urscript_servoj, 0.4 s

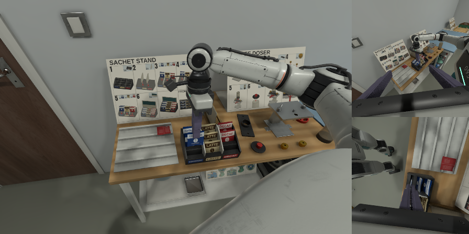R joints 66 60 -64 106 89 -101 158, 402 -296 141, -16 7 -98, 90 -40 -17, 3. L joints 68 45 -12 136 -76 89 25, 333 83 462, 34 -78 -53, -90 -43 7, 128. Torso joints 398. Base. Camera 139 -44 571, 60 -39 -70, -54 -84 0
servoj([1.1531, 1.0453, -1.1249, 1.8423, 1.5551, -1.7706, 2.7537]) # right
rq_move(248) # right
servoj([1.1811, 0.7803, -0.2067, 2.3654, -1.3198, 1.5608, 0.4322]) # left
rq_move(0) # left
set_torso([0.398])
set_base([0.000, 0.000, 0.0000])

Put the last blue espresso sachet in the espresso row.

servoj([1.1182, 1.0369, -1.1426, 1.8309, 1.5196, -1.7374, 2.7446]) # right
rq_move(242) # right
set_base([0.000, 0.000, -0.0003])
